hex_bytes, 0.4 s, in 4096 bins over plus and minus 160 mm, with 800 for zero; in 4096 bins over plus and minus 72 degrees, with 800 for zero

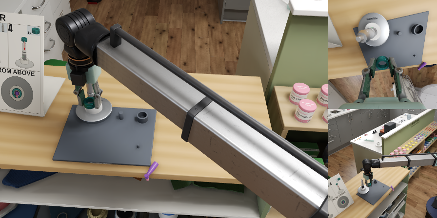R -191 639 686, 0 100 0, 98 0 -21, 33. Camera 762, 1 70 72, 100 -2 0

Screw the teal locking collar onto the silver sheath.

A557604FB80180057EB42
